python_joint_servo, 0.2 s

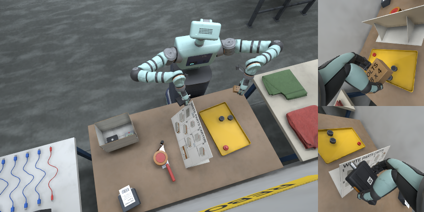R joints 87 82 -47 125 126 -102 76, 420 -201 351, -16 -6 -98, 91 37 -17, 56, tips 13 6 105, 18 74 105, 3 75 105. L joints 101 85 -65 124 125 -92 71, 422 199 354, -16 6 -98, -91 37 18, 38, tips 13 -12 104, 17 -63 105, 3 -63 106. Torso joints 236. Base. Camera 974 -445 1480, -43 6 -90, 18 98 -2
right.servo_j([1.518, 1.423, -0.829, 2.175, 2.201, -1.782, 1.333])
right.gripper.move(0.056)
right.move_thumb(0.013, 0.006, 0.105)
right.move_index(0.018, 0.074, 0.105)
right.move_middle(0.003, 0.075, 0.105)
left.servo_j([1.762, 1.484, -1.129, 2.169, 2.186, -1.610, 1.237])
left.gripper.move(0.038)
left.move_thumb(0.013, -0.012, 0.104)
left.move_index(0.017, -0.063, 0.105)
left.move_middle(0.003, -0.063, 0.106)
torso.move(0.236)
base.move(0.000, 0.000, 0.000)

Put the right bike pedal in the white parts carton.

right.servo_j([1.510, 1.432, -0.823, 2.174, 2.201, -1.775, 1.321])
right.gripper.move(0.041)
right.move_thumb(0.015, 0.037, 0.098)
right.move_index(0.018, 0.054, 0.103)
right.move_middle(0.003, 0.062, 0.103)
left.servo_j([1.769, 1.475, -1.132, 2.168, 2.186, -1.616, 1.248])
left.gripper.move(0.024)
left.move_thumb(0.015, -0.042, 0.096)
left.move_index(0.017, -0.045, 0.100)
left.move_middle(0.003, -0.052, 0.102)
base.move(0.000, -0.010, -0.002)
